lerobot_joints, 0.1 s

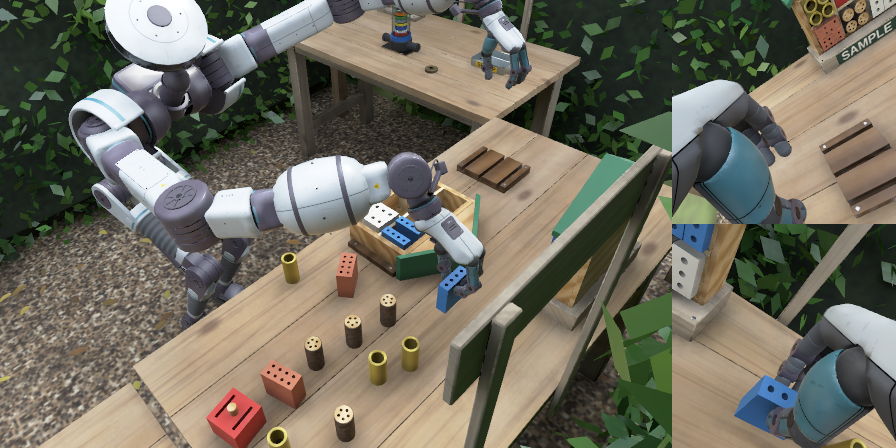R joints 132 24 -82 58 59 -77 52, 1054 -183 127, 0 0 -100, 95 -31 0, 18, tips 21 38 153, 30 76 155, 6 77 155. L joints 154 51 -106 62 107 -65 -9, 941 471 244, 0 0 -100, -95 30 0, 51, tips 21 -23 153, 30 -94 155, 6 -93 154. Torso joints 248. Camera 1230 -882 940, -40 62 -68, 87 49 -7
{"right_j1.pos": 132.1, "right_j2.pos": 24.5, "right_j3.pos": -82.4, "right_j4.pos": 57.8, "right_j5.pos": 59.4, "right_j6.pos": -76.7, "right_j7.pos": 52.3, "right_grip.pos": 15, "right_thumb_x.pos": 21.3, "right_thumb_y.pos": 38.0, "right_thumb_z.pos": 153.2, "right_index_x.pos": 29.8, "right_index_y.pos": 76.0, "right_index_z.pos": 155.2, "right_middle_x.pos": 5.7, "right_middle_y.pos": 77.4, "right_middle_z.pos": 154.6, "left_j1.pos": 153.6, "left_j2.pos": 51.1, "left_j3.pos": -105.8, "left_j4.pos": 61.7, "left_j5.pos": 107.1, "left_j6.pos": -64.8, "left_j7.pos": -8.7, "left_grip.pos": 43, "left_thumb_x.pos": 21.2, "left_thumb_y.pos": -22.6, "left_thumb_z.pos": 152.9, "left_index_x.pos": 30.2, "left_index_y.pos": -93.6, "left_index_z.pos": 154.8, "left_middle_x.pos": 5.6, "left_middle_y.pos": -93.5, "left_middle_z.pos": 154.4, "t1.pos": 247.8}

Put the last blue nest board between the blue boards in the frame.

{"right_j1.pos": 134.1, "right_j2.pos": 25.2, "right_j3.pos": -81.8, "right_j4.pos": 59.3, "right_j5.pos": 61.9, "right_j6.pos": -77.5, "right_j7.pos": 48.8, "right_grip.pos": 3, "right_thumb_x.pos": 24.2, "right_thumb_y.pos": 62.0, "right_thumb_z.pos": 145.4, "right_index_x.pos": 29.2, "right_index_y.pos": 58.2, "right_index_z.pos": 149.1, "right_middle_x.pos": 6.1, "right_middle_y.pos": 69.7, "right_middle_z.pos": 151.7, "left_j1.pos": 153.6, "left_j2.pos": 51.1, "left_j3.pos": -105.8, "left_j4.pos": 61.7, "left_j5.pos": 107.1, "left_j6.pos": -64.8, "left_j7.pos": -8.7, "left_grip.pos": 43, "left_thumb_x.pos": 21.3, "left_thumb_y.pos": -22.2, "left_thumb_z.pos": 152.9, "left_index_x.pos": 30.2, "left_index_y.pos": -93.6, "left_index_z.pos": 154.7, "left_middle_x.pos": 5.6, "left_middle_y.pos": -93.6, "left_middle_z.pos": 154.3, "t1.pos": 247.7}
